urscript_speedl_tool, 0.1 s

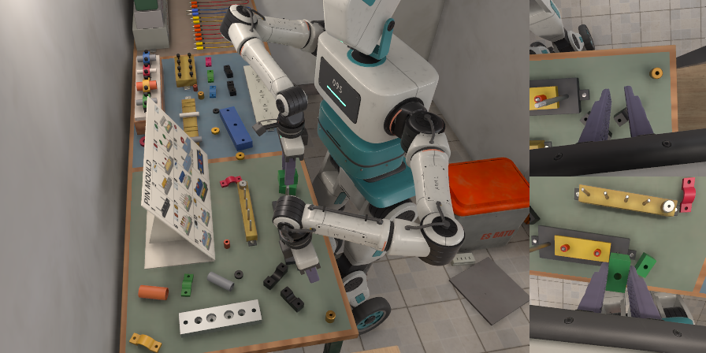R 65 962 910, 0 100 0, -16 0 99, 29. L 116 1011 628, 25 97 6, 24 0 -97, 23. Base. Camera 1110, 0 73 69, 100 0 0

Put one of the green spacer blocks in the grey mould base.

speedl(in_tool([-0.004, -0.002, 0.019, 0.00, 0.00, 0.00]), a=5) # right
rq_move(255) # right
speedl(in_tool([0.000, 0.000, 0.000, 0.00, 0.00, 0.00]), a=5) # left
rq_move(210) # left
set_base([0.000, 0.000, 0.00])
